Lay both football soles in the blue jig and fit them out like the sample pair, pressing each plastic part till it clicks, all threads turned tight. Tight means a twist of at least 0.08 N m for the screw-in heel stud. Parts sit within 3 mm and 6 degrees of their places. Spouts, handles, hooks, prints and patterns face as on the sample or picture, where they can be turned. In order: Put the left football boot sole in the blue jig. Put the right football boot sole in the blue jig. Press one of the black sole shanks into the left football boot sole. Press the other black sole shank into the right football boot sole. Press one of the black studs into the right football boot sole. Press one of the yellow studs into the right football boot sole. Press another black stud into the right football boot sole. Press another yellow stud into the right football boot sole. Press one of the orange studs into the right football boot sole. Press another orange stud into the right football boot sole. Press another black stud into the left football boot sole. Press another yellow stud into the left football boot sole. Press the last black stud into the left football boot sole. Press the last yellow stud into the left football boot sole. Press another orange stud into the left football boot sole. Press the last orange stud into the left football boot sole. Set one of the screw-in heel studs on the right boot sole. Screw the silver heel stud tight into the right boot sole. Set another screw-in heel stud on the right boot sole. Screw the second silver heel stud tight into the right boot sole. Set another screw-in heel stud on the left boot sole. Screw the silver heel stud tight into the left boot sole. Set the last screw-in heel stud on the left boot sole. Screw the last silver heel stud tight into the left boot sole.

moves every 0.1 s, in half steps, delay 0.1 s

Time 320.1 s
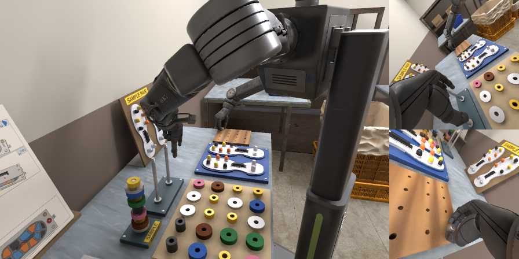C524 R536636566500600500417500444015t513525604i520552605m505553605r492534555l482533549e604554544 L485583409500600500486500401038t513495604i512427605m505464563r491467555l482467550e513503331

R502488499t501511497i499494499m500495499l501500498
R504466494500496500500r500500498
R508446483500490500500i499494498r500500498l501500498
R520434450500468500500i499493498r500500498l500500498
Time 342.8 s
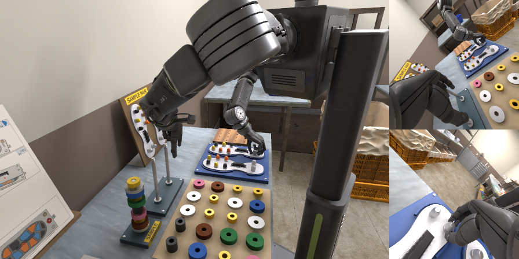C524 R565632486500600499599500487018t513524604i520554606m505555605r492534555l482533550e571544538 L484583408500600500486500401038t513495604i512427605m505464563r491467555l482467550e513503331

R502498505502486499500t500502500i500500499m500496500
Rt500499500m500496500
Rm500496501
R502500499500506500500m500496500
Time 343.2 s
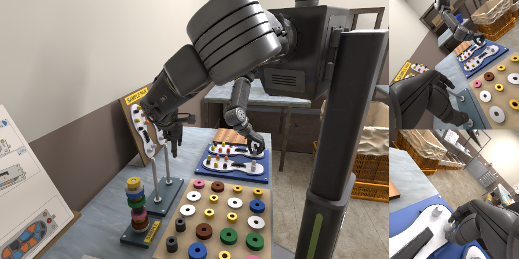C524 R565631487500600500600500497015t512524605i520554605m505551605r492534555l482533550e566542535 L485583409500600500486500401038t513495604i512427605m505464563r491467555l482467550e513503331

R502500499500544500500t501505499i500499500m500499499
R502502499500588500500t501509498i499497500m500498498r500500498l500500498e562504543
R503502501500622500500i499497499
R503502503500638500500t501508498i499496499m500498499r500500497l501500498
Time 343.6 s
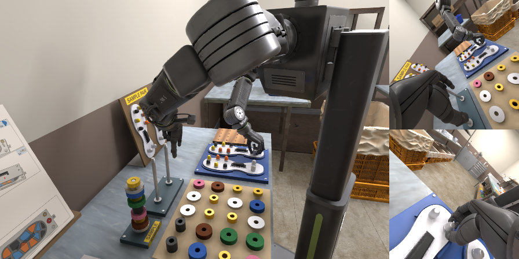C524 R564632486500600500596500470012t512527604i520554605m505549605r492534554l482533549e570542538 L484583408500600500486500401038t513495604i512427605m505464563r491467555l482467550e513503331

R505502502500644500500t502508498i499495498m500497499l501500498e622502558
R505502502500646500500t503510497i499494498r500500498
R504500500499646503500t503511496m500497498r500500498l500500498
R504500500499642503500t504513496i499494498m500497498r500500498l500500498e623496531
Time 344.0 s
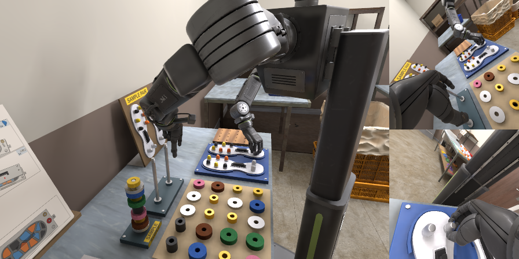C524 R564632487500600501547501412011t511527604i520553605m505548604r492534552l483533547e587543547 L485583409500600500486500401038t513495604i512427605m505464563r491467555l482467550e513503331

R504500500498630501500i499493498r500500498
R504498500496616502500t505513496r500500498l500500498
R505498498496602502500r500500498
R505498496496594502500m500496499l500501498
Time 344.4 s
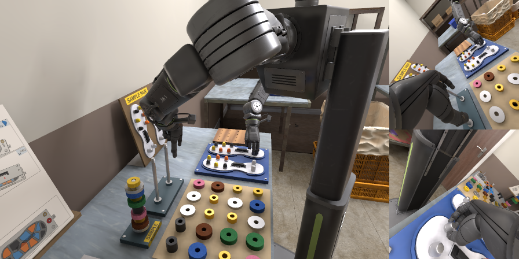C524 R564632487501600502485502401010t510528604i520553605m505548604r492534550l482533545e605542551 L485583409500600500486500401038t513495604i512427605m505464563r491467555l482467550e513503331

R505500496498592501500
R505500496499592503500r499501499
R505500496501596502500
R505500498501600502500t507515495m500498499l500501499
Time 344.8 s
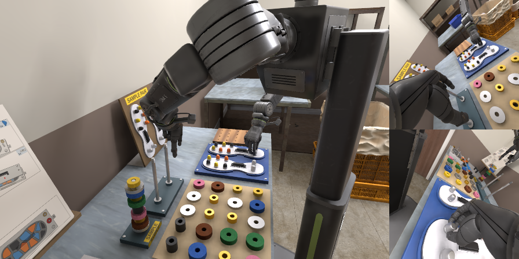C524 R564632487501600500434501425010t510527604i520551605m505547604r492534548l482534543e624548547 L485583409500600500486500401038t513495604i512427605m505464563r491467555l482467550e513503331

R505500498501608502500
R505500498501618502500r500501499
R503498497501630502500
R503498497501640502500e576568344
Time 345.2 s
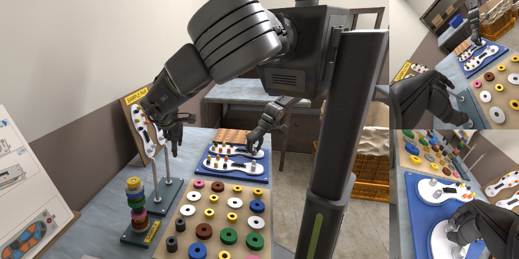C524 R565632487501600500403501474010t509527604i520551605m505548604r491535547l482535542e642557533 L485583409500600500486500401038t513495604i512427605m505464563r491467555l482467550e513503331

R503498497502646504500
R503498497503650503500t507511497i499496499e531570316
R500498496503650503500t502504500i500499500m500499500e508566289
R500498496503644501500t500499500i500501500m500501500e488552258
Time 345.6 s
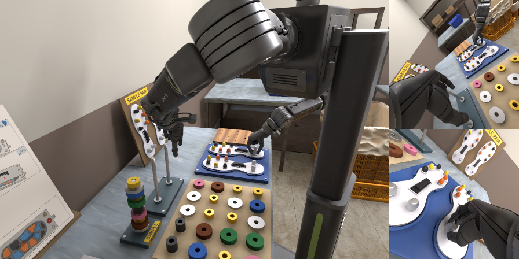C524 R565632487500600499413501549011t509527604i520552605m505548604r491535547l482535542e652568509 L485583409500600500486500401038t513495604i512427605m505464563r491467555l482467550e513503331

R503498497502606499500t500499500e484528295
R505498498502560499500t502499500i500503500m500502500e489508361
R506498499502512499500t502499500i500503500m500501499e503494433
R504498500500482500500t502495500i500506500m500505499r500499501l500500501
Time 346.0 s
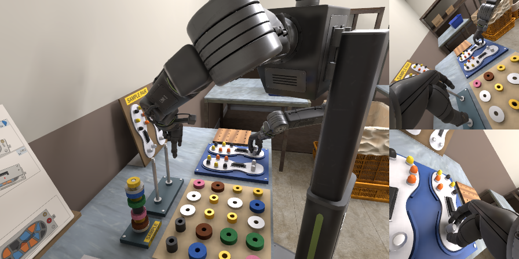C524 R565632486500600500449500586015t508524604i520553605m505552605r491535547l482535542e651574478 L485583408500600500486500401038t513495604i512427605m505464563r491467555l482467550e513503331

R503498503500464500500t502496500i500504500m500507499r500498503l500499503
R502500504500458500500t502497500i500503500m500507500r500499505l501497504
R501500502500456500500t502499500m500503501l500499503
R500500500500450500500r500500502
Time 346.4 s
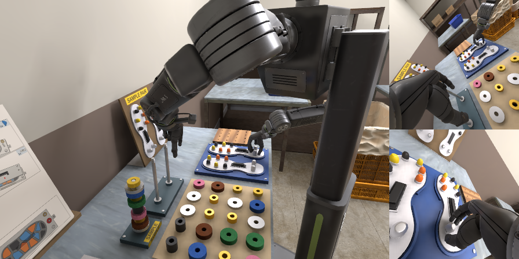C524 R565632487500600500436500577026t511520604i520558605m505559604r492534551l482533546e654573479 L485583409500600500486500401038t513495604i512427605m505464563r491467555l482467550e513503331

R500500500500426500500i500501501r500501503l500500501
R500500500500398500500l500500501
R501500502500378500500l500500501e491454688
R503500503498368501500r500500501l500500501
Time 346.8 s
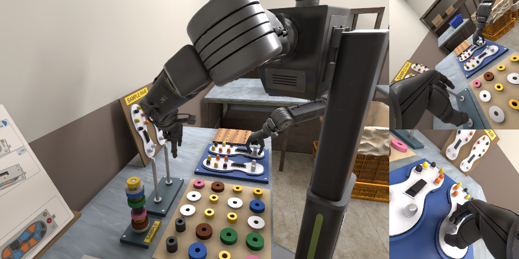C524 R564632486500600501414500551026t512520604i520559605m505559605r492535553l482533547e656570494 L485583408500600500486500401038t513495604i512427605m505464563r491467555l482467550e513503331

R504500505497368499500l501500501
R504500505497374499500r500499501l501500501
R504498505497384499500l500500501
R504498505497392499500l500500501
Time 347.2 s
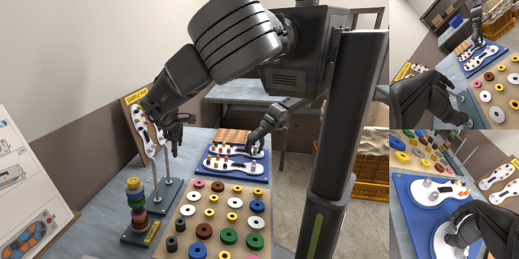C524 R564632486500600501404500473027t512520604i520559606m505559605r492534555l482533548e649562523 L485583409500600500486500401038t513495604i512427605m505464563r491467555l482467550e513503331

R505498507499400498500l500500501
R503498507500406500500
R502498505498410501500
R502500504497412499500
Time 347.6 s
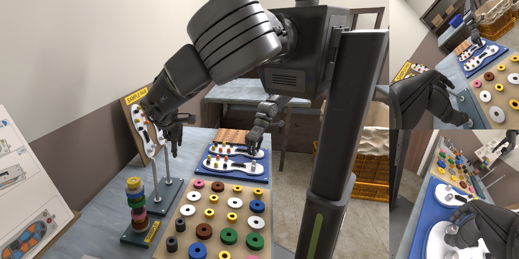C524 R565632486500600501428501431027t512520604i520559606m505559605r492534555l482533549e635554540 L485583409500600500486500401038t513495604i512427605m505464563r491467555l482467550e513503331

R501500502499414498500
R501498502499414498500
R500498500499408498500
R502498499499398498500t501502500i500496499m500498500l500499501
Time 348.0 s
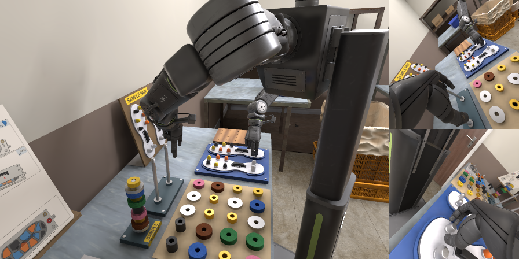C524 R565632487500600501473501404027t512520604i520559606m505559605r492534555l482533549e620549547 L485583409500600500486500401038t513495604i512427605m505464563r491467555l482467550e513503331

R501498497499386498500t501504500i500494499m500495500
R502498499499380498500i500494500
R500498500499408498500t500504500m500495500
R500498500t500503500i500496500m500495500
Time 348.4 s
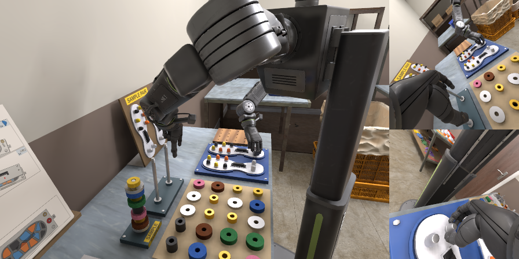C524 R565632487500600500533500406018t513523604i520553605m505555605r492534555l482532550e605549548 L485583409500600500486500401038t513495604i512427605m505464563r491467555l482467550e513503331

R502498499t500503500i500499500m500495500
R502498499500492500500t500501500m500495500
Rt500502499i500498499m500499499
Rt500508498i499495499m500497498r500500499l501501499
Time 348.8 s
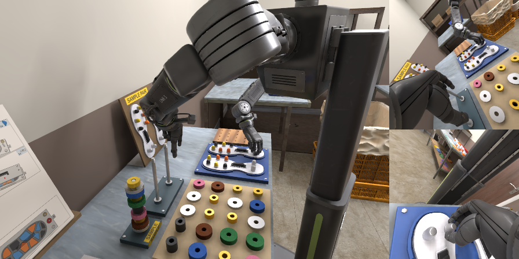C524 R565632487500600500547500412015t513524604i520553606m505551606r492534555l482532550e598549547 L485583409500600500486500401038t513495604i512427605m505464563r491467555l482467550e513503331

Rt501511497i499494498m500496497r500500497l501500498
Rm500496498
Ri499494498m500495498l501500498
R506498499t500510497r500500498l501500498
Rr500500498
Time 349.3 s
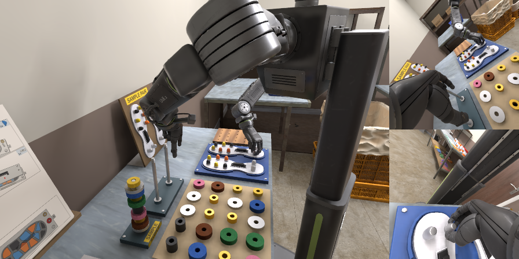C524 R565632487500600500548500412013t513526604i520551605m505550605r492534552l483533548e598549546 L485583409500600500486500401038t513495604i512427605m505464563r491467555l482467550e513503331

Rt500511497r500500498l500500498
Rr500500498l500500498
Rr500500498
Rt501512496r500501498l500501498
Ri499494498m500495498
R502500499500524500500t501513496
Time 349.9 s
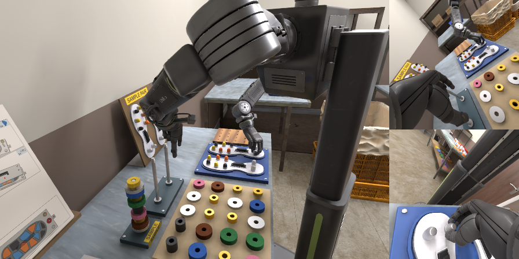C524 R565632487500600500547500412012t513526604i520551605m505550605r492534549l482533545e599549547 L485583409500600500486500401038t513495604i512427605m505464563r491467555l482467550e513503331

R504500498500568500500i499493498r500501499l500501499
R504502498500606500500m500494498e591492513
R504502500501626502500t502514496
R504500500499626503500m499494497r499501499l500501499
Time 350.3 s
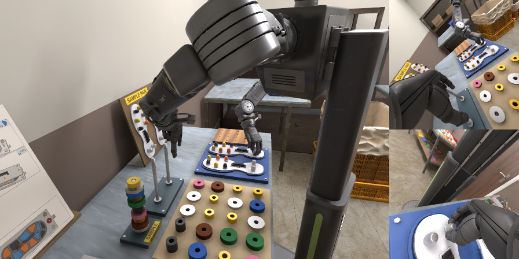C524 R565632486500600501522500402012t512526604i520551605m505550605r492535548l482534543e606549548 L484583409500600500486500401038t513495604i512427605m505464563r491467555l482467550e513503331

R503500501498618501500
R502500499496606502500
R502500499498598501500
R504500498499596503500
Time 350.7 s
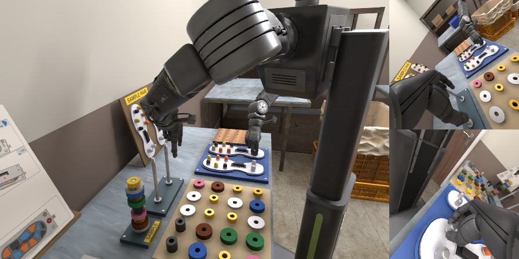C524 R565632487501600501464501407012t512526604i520551605m505550605r491536547l482535543e622549547 L485583409500600500486500401038t513495604i512427605m505464563r491467555l482467550e513503331

R504500498501598502500
R504500498501604502500
R502500499501612502500t504515495
R502500499501624502500
